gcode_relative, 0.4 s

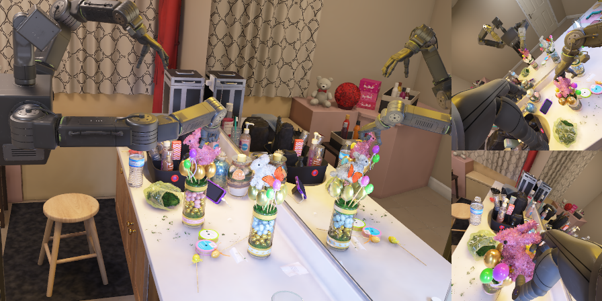R 639 -11 344, -17 9 -98, 48 88 0, 30, tips 13 10 91, 13 69 91, 6 36 62, -8 33 56, -18 33 50. L 469 130 599, 0 0 -100, -100 0 0, 81, tips 13 10 103, 18 -89 104, 3 -90 105, -11 -90 102, -24 -88 86. Camera 157 -1580 978, 32 87 -36, 95 -30 10

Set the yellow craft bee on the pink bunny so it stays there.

T1 G91 G1 X-0.6 Y-9.7 Z19.2 A0.0 B0.0 C0.0 S30.8
T1 M100 (index) -0.8 1.1 1.0
T2 G91 G1 X0.4 Y0.0 Z-0.1
